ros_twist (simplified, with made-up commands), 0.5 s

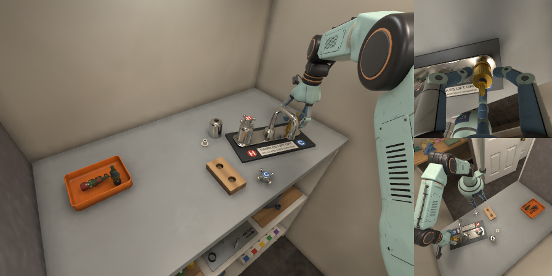R 417 -415 69, 1 0 -100, -86 -51 -1, 44, tips 0 -30 146, 25 15 146, -27 15 146. Base. Camera 122 237 490, 60 -48 -64, -59 -80 5

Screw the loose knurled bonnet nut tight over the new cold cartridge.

twist: {linear: {x: 0.000, y: 0.001, z: 0.000}, angular: {x: 0.00, y: 0.00, z: 1.99}}
gripper: {position: 0.044}
thumb: {thumb_x: 0.000, thumb_y: 0.000, thumb_z: 0.000}
index: {index_x: 0.000, index_y: 0.000, index_z: 0.000}
middle: {middle_x: 0.000, middle_y: 0.000, middle_z: 0.000}
cmd_vel: {linear: {x: 0.000, y: 0.000}, angular: {z: 0.000}}
